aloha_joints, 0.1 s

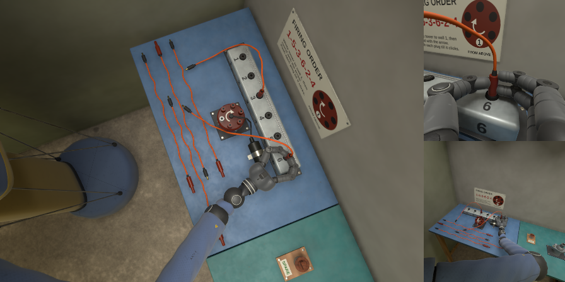R joints 48 55 -94 77 45 -10 164, 972 -497 90, 99 12 -2, 12 -99 3, 11, tips 0 -19 158, 15 15 159, -15 15 160. Torso joints 899. Base. Camera 651 -466 1121, 9 15 -98, 88 -48 0
[0.843, 0.963, -1.636, 1.344, 0.783, -0.176, 2.867, 0.07, 0.000, -0.019, 0.158, 0.015, 0.015, 0.159, -0.015, 0.015, 0.160, 0.899, 0.000, 0.000, 0.000]

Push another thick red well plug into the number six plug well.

[0.841, 0.962, -1.636, 1.342, 0.785, -0.174, 2.869, 0.10, 0.000, -0.022, 0.158, 0.015, 0.018, 0.159, -0.015, 0.018, 0.160, 0.899, 0.000, 0.000, 0.000]
